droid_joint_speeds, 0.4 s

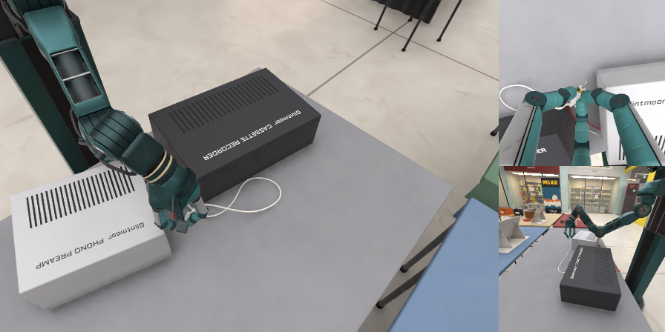R joints 9 48 89 28 -102 149, 621 -33 954, 5 0 -100, -81 -59 -4, 4, tips 0 -17 152, 6 3 149, -6 3 149. Torso joints 575. Base. Camera 933 -179 1563, -41 45 -79, 69 72 6

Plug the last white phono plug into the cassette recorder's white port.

[0.00, -0.02, 0.08, 0.01, -0.04, 0.02, 0.78, 0.000, 0.000, 0.000, 0.000, 0.000, 0.000, 0.000, 0.000, 0.000, 0.000, -0.059, 0.001, -0.049]
